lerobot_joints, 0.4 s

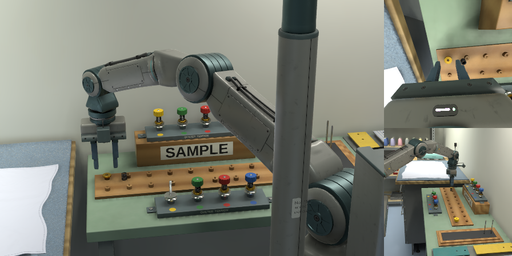R joints -27 61 10 50 -9 70 41, 647 364 55, 0 1 -100, -9 -100 -1, 38. Torso joints 508. Base. Camera -845 465 791, 90 -20 -40, -22 -97 -2
{"j1.pos": -27.4, "j2.pos": 60.7, "j3.pos": 10.5, "j4.pos": 49.8, "j5.pos": -9.3, "j6.pos": 70.1, "j7.pos": 40.6, "grip.pos": 34, "t1.pos": 508.1, "forward.pos": 0.0, "left.pos": 0.0, "turn_left.pos": 0.0}

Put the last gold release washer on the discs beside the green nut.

{"j1.pos": -27.3, "j2.pos": 61.5, "j3.pos": 10.3, "j4.pos": 50.9, "j5.pos": -9.4, "j6.pos": 68.2, "j7.pos": 40.7, "grip.pos": 34, "t1.pos": 508.1, "forward.pos": -0.1, "left.pos": 0.0, "turn_left.pos": 0.0}
